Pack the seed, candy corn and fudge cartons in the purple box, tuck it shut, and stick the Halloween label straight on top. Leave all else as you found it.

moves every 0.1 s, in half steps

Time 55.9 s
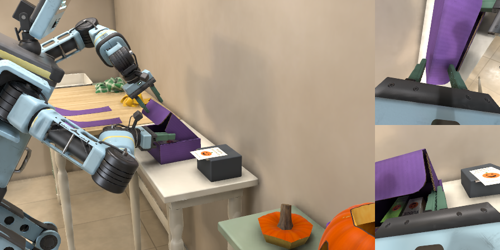C517 R484620604591512539540500408002e449609506 L466604636548585521422552466047e400538688

L524526510506500485500
L526520511507500483487
L524516510508500482500
L519520510507500483488
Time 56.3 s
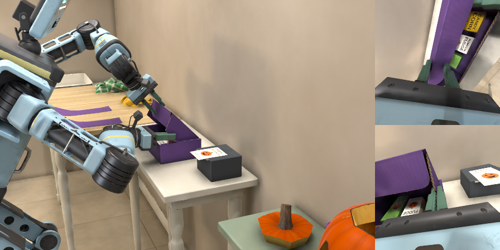C517 R484620604591512539539499408002e449609506 L471606638559577525429564469026e401539687

L518514510505500489500
L512518507502500496500
L508512506501498498500
L505510504500498500509
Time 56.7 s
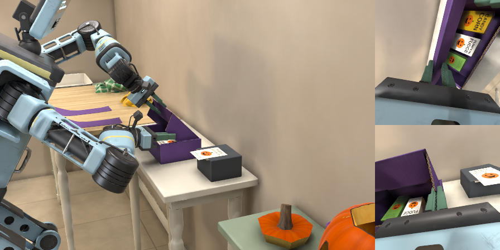C517 R484620604591512539539499408002e449609506 L473607639562574527432567471021e402540686

L497508501498500504500
L493504497498500504508
R497502501 L491500496498498504500e499494497
R497502501502498501520 L491498496498500504500e497490497
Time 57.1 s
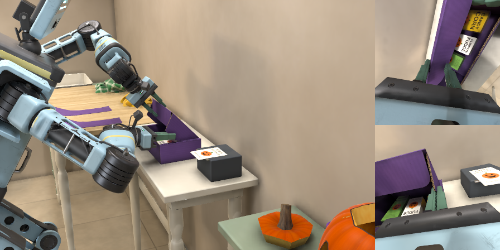C517 R484620604591512539539500408002e449609506 L471608638559576526430565469036e402540687

L494498498499500502497
L498498499
hold
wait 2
R498500499
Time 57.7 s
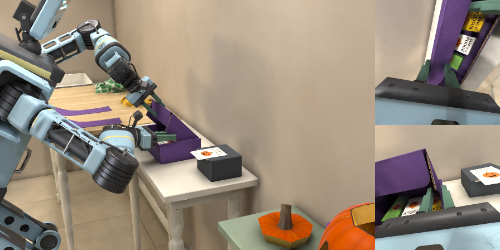C517 R484620604591512539540500408022e449609506 L470608638559576526430564469034e402539686

R486498492
R471496486e497498492
R457494479e495500487
R453492472e491502481
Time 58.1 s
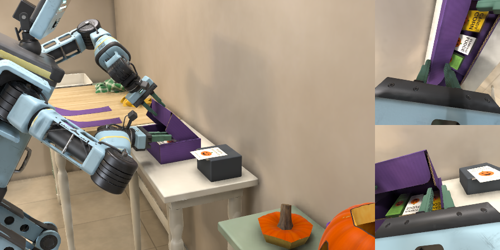C517 R479619601591512540540500408022e448609504 L470608638559576526430564470034e402539686

R473496456e486494461
R499496445e485478444
R511498448
R512500462
